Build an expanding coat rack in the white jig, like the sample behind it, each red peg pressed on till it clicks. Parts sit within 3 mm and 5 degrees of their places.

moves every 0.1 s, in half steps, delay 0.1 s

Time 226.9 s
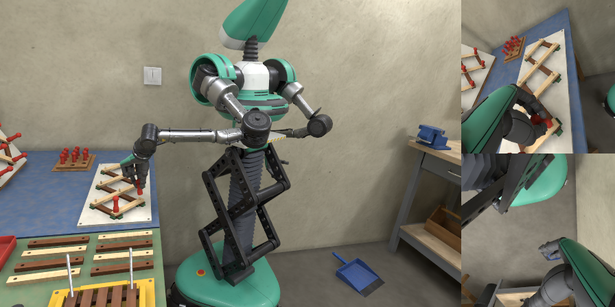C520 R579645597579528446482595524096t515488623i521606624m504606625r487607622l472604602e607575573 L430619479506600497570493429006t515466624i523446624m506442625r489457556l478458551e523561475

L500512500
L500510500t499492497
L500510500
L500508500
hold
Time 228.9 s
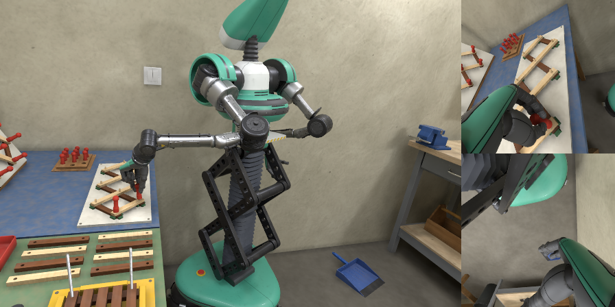C520 R579645597579528446482595524096t515488623i521606624m504606625r487607622l472604602e607575573 L429623479506600497570494429006t515465623i523446624m506442625r489457556l478458551e522564476

hold
hold
L504504498t500487496i500504499
L505502497t500490497i500503499m500506497
Lt500497499i500501499m500502499
Lt500501500i499499500m500499500
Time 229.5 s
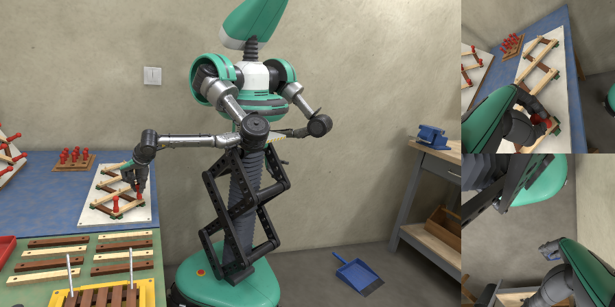C520 R579645597579528446482595524096t515488623i521606624m504606625r487607622l472604602e607575573 L430623478506600497570494429006t515465623i524446624m506442625r489457556l478458551e523564476

L502502499t500502500i499498500
Lt500502500i500498500m500498500
Lt500502500i500497500m500498500
L500500500t500503500i500496500m500496500
Lt500502500i500496500
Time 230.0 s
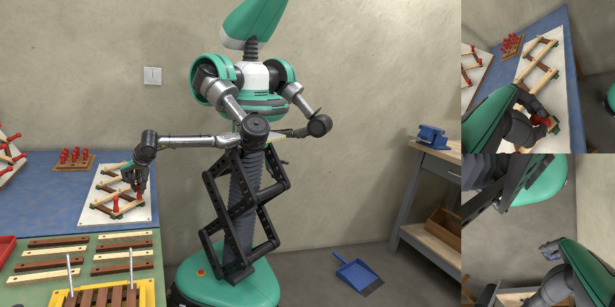C520 R579645597579528446482595524096t515488623i521606624m504606625r487607622l472604602e607575573 L430623478506600497570493429013t515468624i523443624m506439625r489457556l478458551e523564477

Lt500501500i500496500m500497500r500501501l500500501
Lt500501500i500495500r500502504l500502504
L500496500i500496501r500501503l500501503
L498482501t500501501r500502506l501502505
L497466499i501498501r500501504l500500503
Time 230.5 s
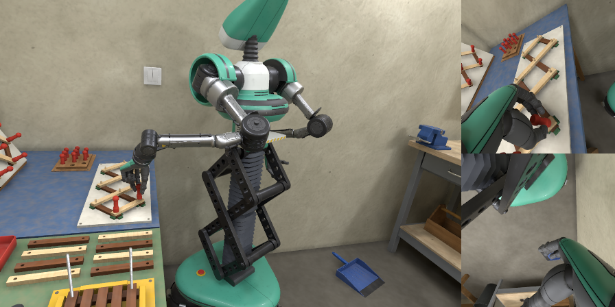C520 R579645597579528446482595524096t515488623i521606624m504606625r487607622l472604602e607575573 L430622478506600497570493429019t515470624i523436625m506436625r490458560l478460554e523564476

L496458497r500500504l500500503
L498460496r500499503l500500502e499498498
L499474498r500500502e497508504
Lt500501500r500500502l501500501
Lr500501501l501500501
